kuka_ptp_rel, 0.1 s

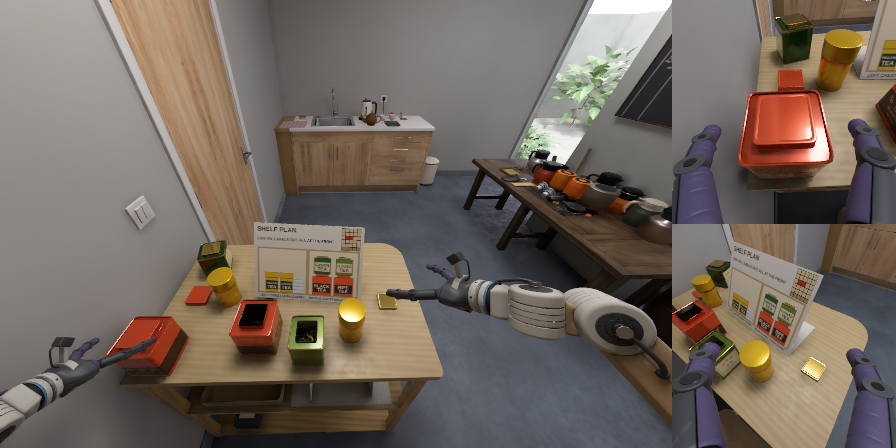R joints 16 42 -17 124 -53 -33 162, 449 -188 1191, 67 51 -54, 58 -81 -5, 126, tips 0 -74 146, 0 74 147. L joints -25 38 28 86 -33 -5 126, 370 564 1030, 82 0 -57, 0 -100 0, 126, tips 0 75 146, 0 -74 147. Torso joints 753. Base. Head 0 38. Camera 99 1 1636, 79 0 -62, 0 -100 0

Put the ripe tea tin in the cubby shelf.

L: PTP_REL {A1 2.82, A2 -0.12, A3 -2.04, A4 -3.21, A5 0.60, A6 0.54, A7 -1.45}
